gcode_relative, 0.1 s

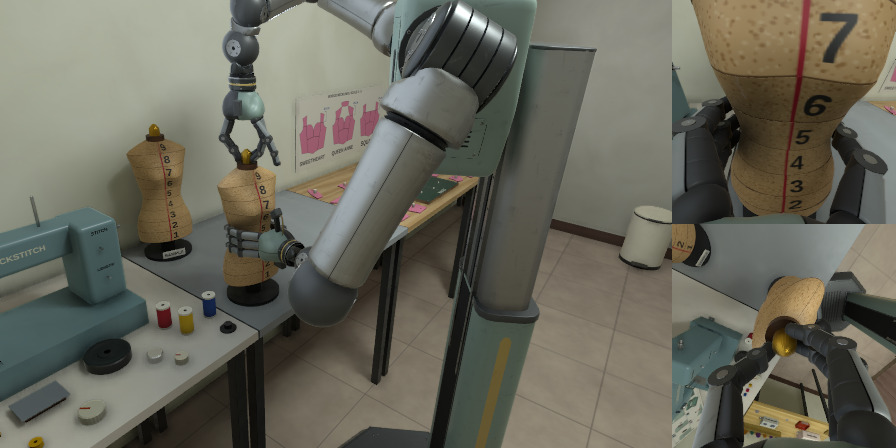R 450 -181 381, 0 0 -100, -100 -1 0, 18, tips 0 -17 144, 23 11 145, 0 18 147, -23 77 145. L 442 -180 186, 74 -67 -4, -67 -74 0, 100, tips 0 62 145, 23 -60 147, 0 -55 148, -23 -60 147. Base. Camera 183 822 674, 4 -91 -41, -100 -7 5

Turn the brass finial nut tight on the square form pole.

T1 G91 G1 X0.7 Y-0.6 Z0.0 A0.2 B0.0 C-9.2 S2.5
T2 G91 G1 X0.0 Y0.0 Z0.0 A0.0 B0.0 C0.0 S85.3
